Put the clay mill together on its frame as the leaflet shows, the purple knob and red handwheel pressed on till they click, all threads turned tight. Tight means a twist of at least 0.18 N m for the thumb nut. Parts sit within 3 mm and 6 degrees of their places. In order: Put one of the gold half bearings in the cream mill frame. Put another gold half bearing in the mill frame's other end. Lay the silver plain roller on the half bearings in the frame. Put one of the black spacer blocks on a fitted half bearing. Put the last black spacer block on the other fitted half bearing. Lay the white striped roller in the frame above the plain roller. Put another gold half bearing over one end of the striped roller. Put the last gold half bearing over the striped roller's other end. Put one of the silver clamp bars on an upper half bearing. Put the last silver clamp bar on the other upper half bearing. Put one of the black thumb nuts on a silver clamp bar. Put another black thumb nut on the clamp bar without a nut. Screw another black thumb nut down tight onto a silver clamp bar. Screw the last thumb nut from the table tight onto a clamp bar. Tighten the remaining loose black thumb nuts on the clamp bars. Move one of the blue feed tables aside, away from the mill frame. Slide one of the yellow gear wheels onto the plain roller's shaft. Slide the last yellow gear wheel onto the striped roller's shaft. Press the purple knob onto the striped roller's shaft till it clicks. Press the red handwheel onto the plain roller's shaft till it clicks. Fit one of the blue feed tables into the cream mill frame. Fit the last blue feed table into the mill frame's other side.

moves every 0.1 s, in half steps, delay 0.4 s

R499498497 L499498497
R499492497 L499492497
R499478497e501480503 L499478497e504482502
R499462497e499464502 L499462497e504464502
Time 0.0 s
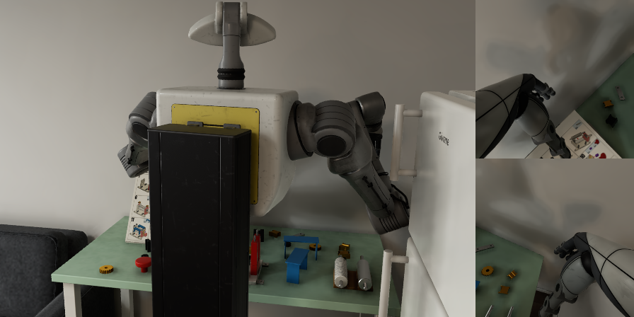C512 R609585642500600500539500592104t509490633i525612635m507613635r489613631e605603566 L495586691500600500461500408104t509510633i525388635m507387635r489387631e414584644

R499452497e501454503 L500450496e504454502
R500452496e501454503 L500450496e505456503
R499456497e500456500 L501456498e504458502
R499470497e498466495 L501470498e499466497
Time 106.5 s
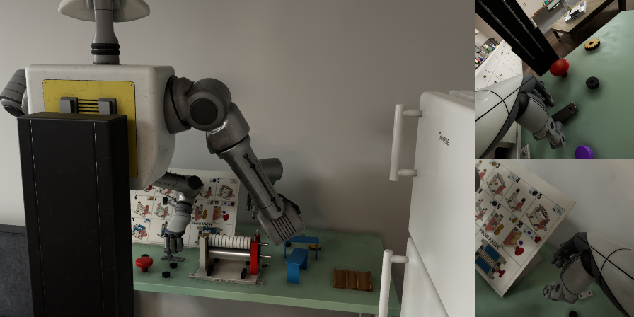C512 R516638672487598511499489599045t514520634i525582636m507582635r489582632e525606555 L445668641500600500524500597019t516474622i517424623m507453580r489457571e385582628

R537532545502538501500
R537532545500536500500
R535534544500536500500
R534532546500536500500
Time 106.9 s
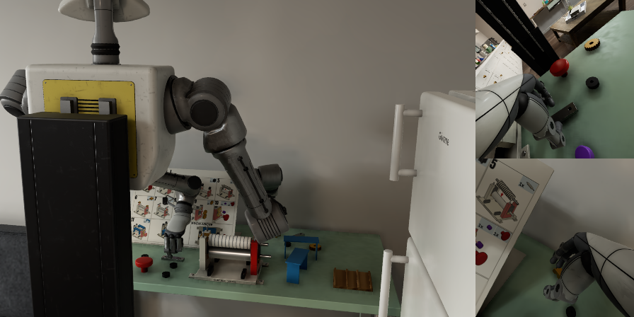C512 R524645680487598512523491597045t514520634i525582636m507582635r489582632e518608562 L445668641500600500524500597019t516474622i517424623m507453580r489457571e385582628

R532532542500534500500
R526530532500528500500
R516530520500520500500
R508528511501512498500
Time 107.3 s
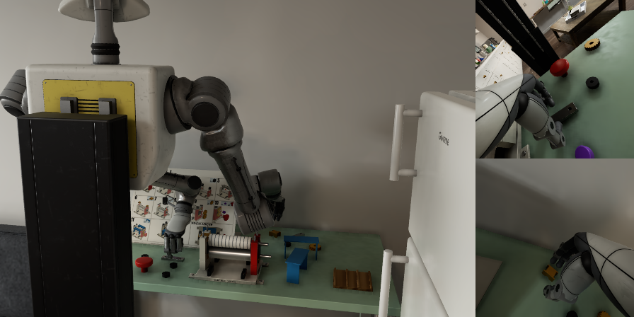C512 R533654692488598515551493586045t514520634i525582636m507582635r489582632e508605577 L445668641500600500524500597019t516474622i517424623m507453580r489457571e385582628

R501524503
hold
R497500496
hold
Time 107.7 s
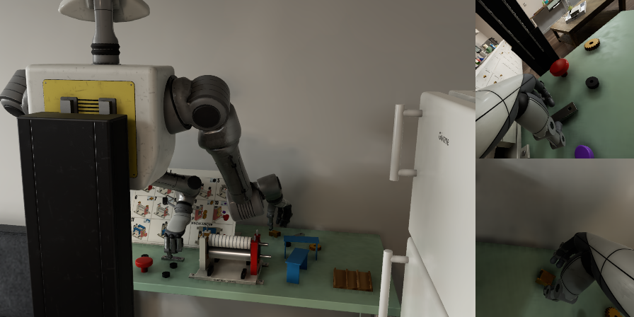C512 R539661698490598516566494575045t514520634i525582636m507582635r489582632e504600586 L445668641500600500524500597019t516474622i517424623m507453580r489457571e385582628

R496498498
hold
hold
hold
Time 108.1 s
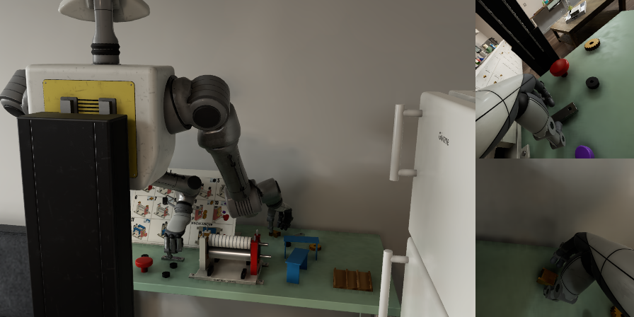C512 R539664699491598517566493575045t514520634i525582636m507582635r489582632e504600587 L445668641500600500524500597019t516474622i517424623m507453580r489457571e385582628

hold
R496494498 L495498497
hold
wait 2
R496506498t501503500i500496500m500497500r500497500
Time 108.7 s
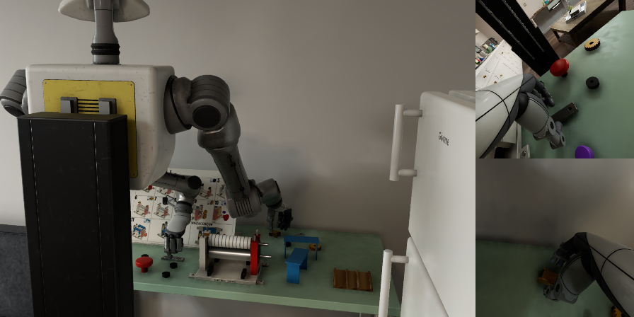C512 R539664699491598517566493574045t514520634i525582636m507582635r489582632e504600587 L445668641500600500524500597019t516474622i517424623m507453580r489457571e385582628

R496514498t501507500i500493500m500494500r500494500
R496516498498500499500t502509500i500490500m500491500r500491500
R496512498t502510501m500490500r500490500
Rt501505501i500493500m500495500r500494500
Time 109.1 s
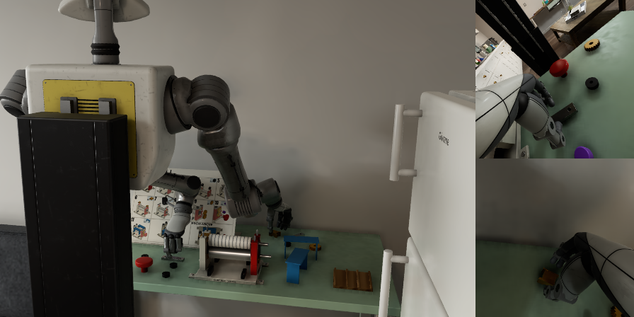C512 R539664699491598517566493574045t514520634i525582636m507582635r489582632e504600587 L445668641500600500524500597019t516474622i517424623m507453580r489457571e384582628

Rt501503500i500495500m500495500r500495500
Rt500505498i500495499m500498499r500495500
Rt501513496i499493497m500496498
Rt502520493i499490496m500495497
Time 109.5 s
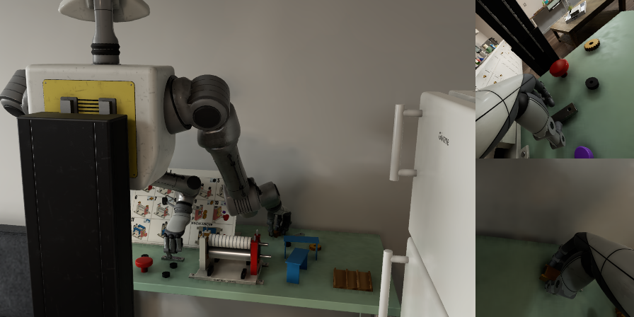C512 R539668699491598516566494575025t515530635i525572636m507571636r489571632e503599589 L445668641500600500524500597019t516474622i517424623m507453580r489457571e384582628

Rt502518494
R497492496t501518495i499489497m499493498r500498500
R497476494500498500500t501517495
R496458486500492500500t501518495i498488497
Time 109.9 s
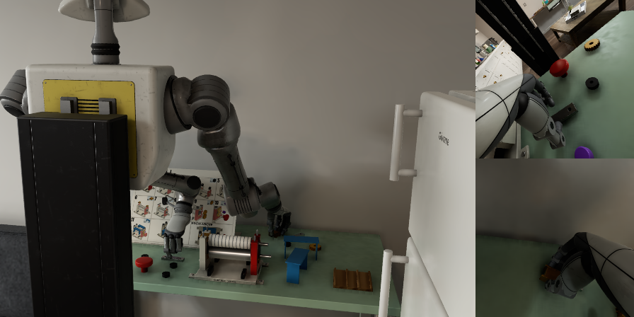C512 R539668699491598516566494575022t515532634i525570635m507570635r489566632e503599589 L445668640500600500524500597019t516474622i517424623m507453580r489457571e384582628

R493454471500482500500t501518495
R491460454500474500500t501518495
R487466443500468500500t501518495m500494498
R487468441500464500500t501518495
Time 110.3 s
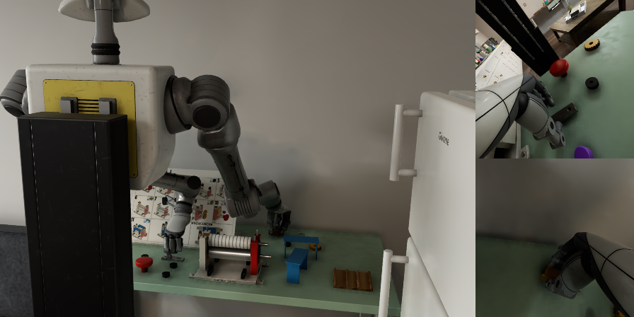C512 R538664698491598516564493576022t515532634i525569636m506570635r489564632e504601586 L445668641500600500524500597019t516474622i517424623m507453580r489457571e384582628

R484470441499462502500t501518495
R484470441499462502500t501518495
R484470441499462502500t501518495
R485470440499462502500t501518495e563488446
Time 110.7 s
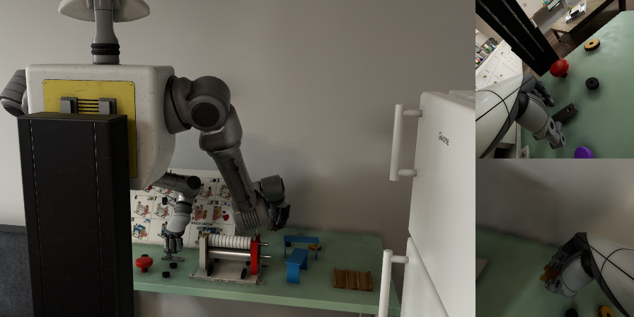C512 R536657688489598514549493587022t515531634i524569636m506570635r489564632e509606575 L445668640500600500524500597019t516474622i517424623m507453580r489457571e384582628

R485470440499462502500t501518495e564482448
R487470441499462502500t501518495e561480454
R486470442499464502500t501518495e557476458
R486470442499464502500t501518495
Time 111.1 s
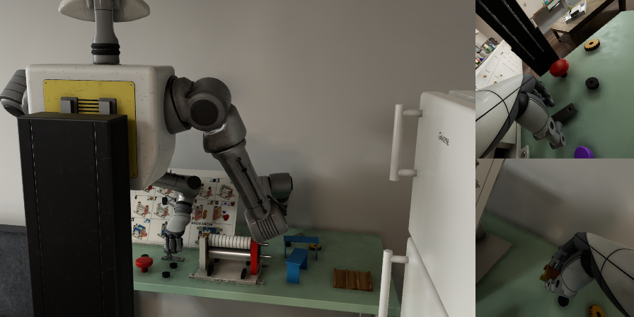C512 R533651676486598511524493597022t515531634i524569636m506570635r489564632e519608561 L445668641500600500524500597019t516474622i517424623m507453580r489457571e385582628

R484470441499464502500t501518495
R484470441499462502500t501518495
R487470441499462502500t501518495
R487470441499464502500t501518495
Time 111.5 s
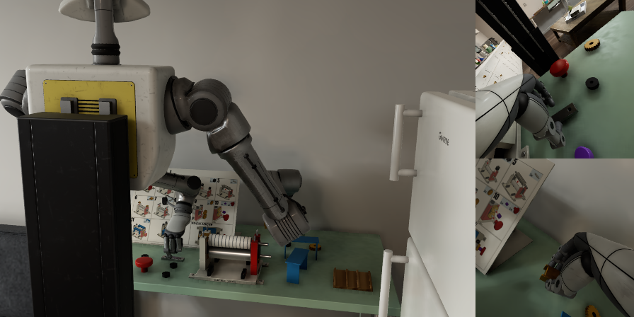C512 R530646664484598506497493600022t515531634i524569636m506570635r489564632e532604549 L445668640500600500524500597019t516474622i517424623m507453580r489457571e384582628

R484470441499464502500t501518495
R484468441499462502500t501518495
R486468442498462504500t501518495
R486470442499464502500t501518495
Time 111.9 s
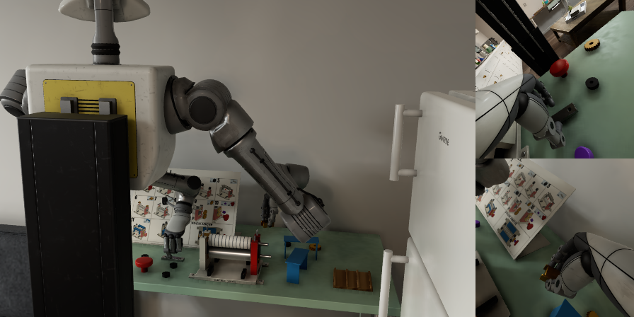C512 R527640651483598502470493595022t515531634i524569636m506570635r489564632e542598540 L445668640500600500524500597019t516474622i517424623m507453580r489457571e384582628

R484470441499464502500t500518495
R486470442499464502500t500518495e523474487
R485472447499464502500t500518494
R484478450497464501500t500518494
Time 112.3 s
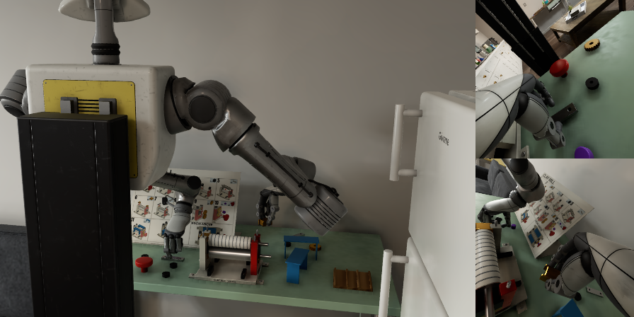C512 R524634639482598497446493584022t515531634i524569636m506570635r489564632e551590534 L445668640500600500524500597019t516474622i517424623m507453580r489457571e384582628

R485488460497464501500t500518494
R485496469499462502500t500518495
R484500475499462502500t500518495
R485500476498464499500t500518495
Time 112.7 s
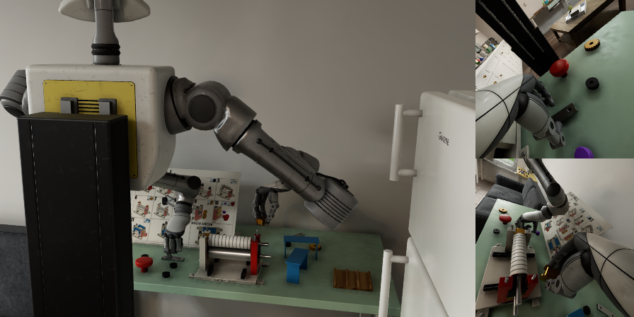C512 R521628625484598492424493564022t515531634i524569636m506570636r489564632e557583529 L445668640500600500524500597019t516474622i517424623m507453580r489457571e384582629

R485502476498464499500t500518495
R485504478500466500500t500518495
R487512482500472500500t500518495
R490518485500480500500t500518495
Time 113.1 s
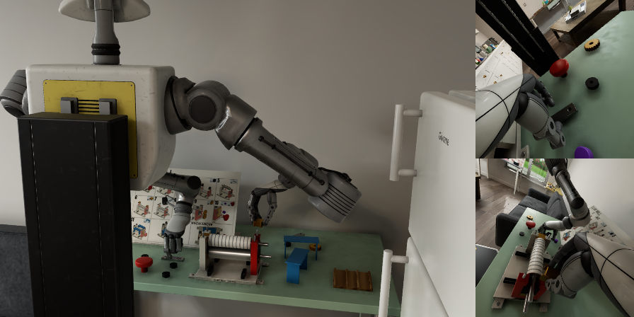C512 R518628620486598488410493544022t515531634i524569636m506570635r489564632e559581531 L445668641500600500524500597019t516474622i517424623m507453580r489457571e384582629

R493524492500490500500t500518495
R497526496t500518495
R499516497t500518495
R496502498t500518495
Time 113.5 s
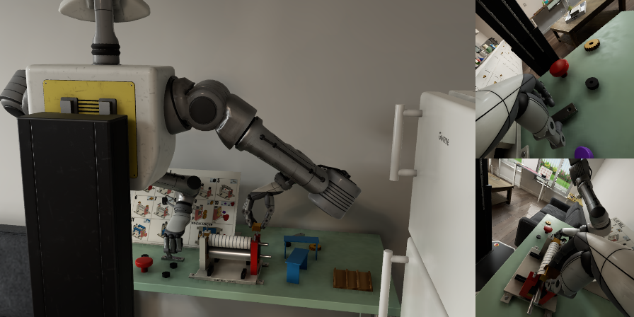C512 R516631616489598485403493523022t515531634i524569636m506570635r489564632e559580535 L445668640500600500524500597019t516474622i517424623m507453580r489457571e384582629

Rt500518495
Rt500518494
R498498499t499518494
R497500501499500502500t499518495
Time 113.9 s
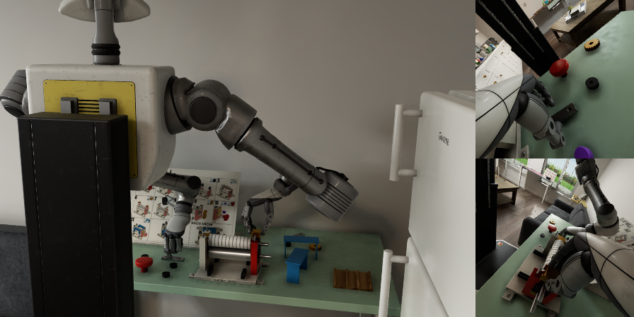C512 R516635615490598485402493520022t515531634i524569636m506570635r489564632e558582535 L445668641500600500524500597019t516474622i517424623m507453580r489457571e384582628

R497502501t499518495
R497504501t499518495
R498506499t499518495
R497508496500500500500t499518495
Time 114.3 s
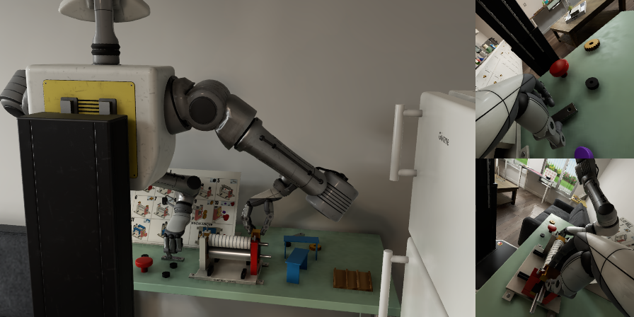C512 R516635616489598485402492520022t515531634i524569636m506570636r489564632e558582536 L445668640500600500524500597019t516474622i517424623m507453580r489457571e384582628

R497508496t499518495
R498506499t499518494
R498506499t499518494
Rt499518495
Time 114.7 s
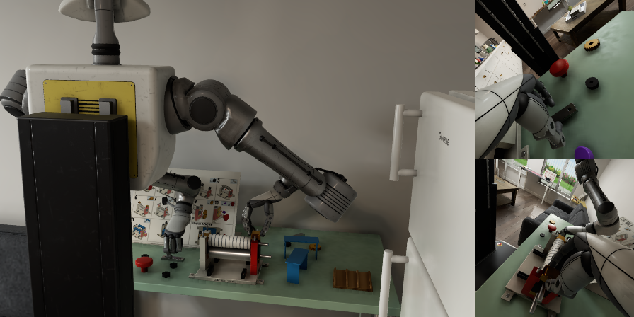C512 R516637616489598484402492520022t515531634i524569636m506570635r489564632e557583536 L445668640500600500524500597019t516474622i517424623m507453580r489457571e384582629

Rt499518494
Rt499518494
Rt499518494
Rt499518494 L498498499t500498500i500501500
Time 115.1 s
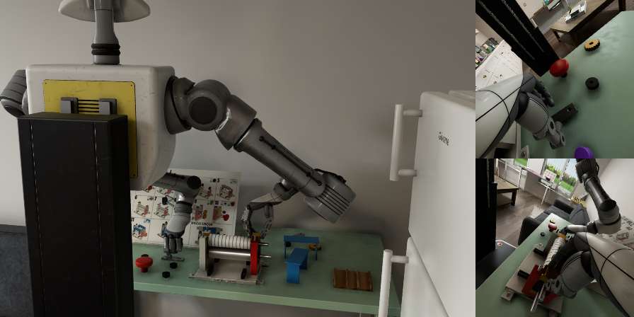C512 R516639616489598484402492520022t515531634i524569636m506570635r489564632e557583536 L445668640500600500524500597019t516474622i517424623m507453580r489457571e384582628

Rt499518494 L498506499t501495500i500505500
Rt499518494 L498516499t502492500i501508501
Rt499518494 L498518499t502490500i501510500
Rt499518495 L499514502502500501500t501495500i501505500
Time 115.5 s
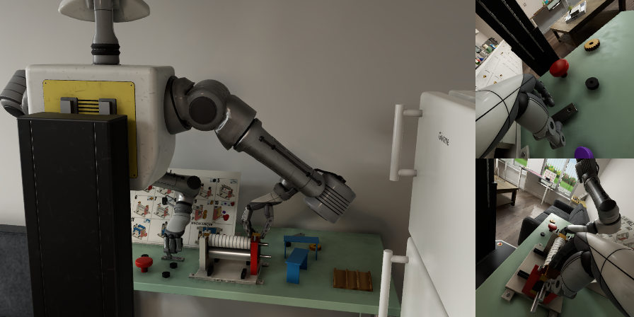C512 R516639616488598484402492520022t515531634i524569636m506570635r489564632e557583536 L445668640500600500524500597019t516474622i517424623m507453580r489457571e384582628

Rt498518495 Lt501495500i501505500
Rt498518495 Lt500498499i500504498m500500499
Rt498518494 Lt501494498i501508497m500500497r500500497
Rt498518494 Lt501490496i502511495m500500496
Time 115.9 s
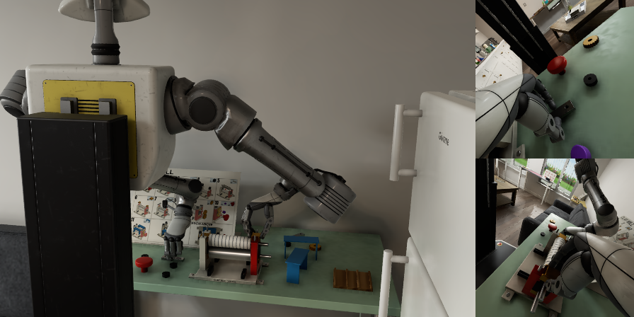C512 R516639616488598484402492520022t515531634i524569636m506570635r489564632e557583536 L445672641500600500524500597006t517465622i518432624m507453580r489457571e387583627

Rt499514497i500492498m500496499 L496496498t501489496r500500497
Rt499505499i500497499m500499499 L497480496t501489497m500500497r500500497
Rt500499500i499500500m500501500 L500462496500496500500t501489497m500500497r500500497
Ri499501500r500501500 L504442488500488500500t501489497m500500497r500500497
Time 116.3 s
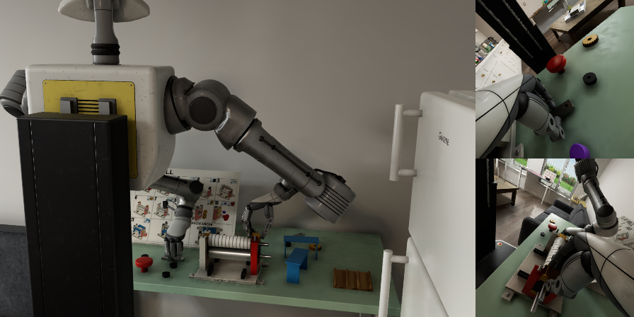C512 R516639616488598484402492520022t515531634i524569636m506570635r489564632e557583536 L445672641499600500524500597005t517465622i518433623m507453578r489456570e388583627

R496496498i500501500r500502500 L504428480500480500500t501490497m500500497r500499497e455484524
R496488498t500500499i500501500m500502501r500502500 L506424476498474499500t501489496i501510496m500500497r500499497e452484522
R498480499t500497500i500504500m500504500r500504500 L509422475498470499500e457488516
R502470501501500498500t499494500i500507500m500507500r500510500 L510424473498468499500t501489496m500500497r500499498e459490512
